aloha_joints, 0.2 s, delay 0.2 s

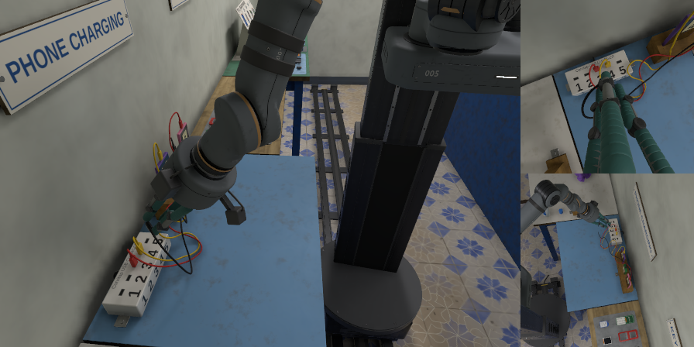R joints 5 43 64 91 86 -31 -64, 483 -500 165, -2 -63 -77, -87 -37 32, 19. Torso joints 919. Base. Camera 837 -206 588, -77 -20 -61, -23 97 -3
[0.080, 0.757, 1.121, 1.584, 1.503, -0.535, -1.113, 0.15, 0.919, 0.000, 0.000, 0.000]

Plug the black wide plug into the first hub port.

[0.338, 0.412, 1.173, 1.325, 2.148, -0.490, -1.200, 0.00, 0.919, 0.000, 0.000, 0.000]
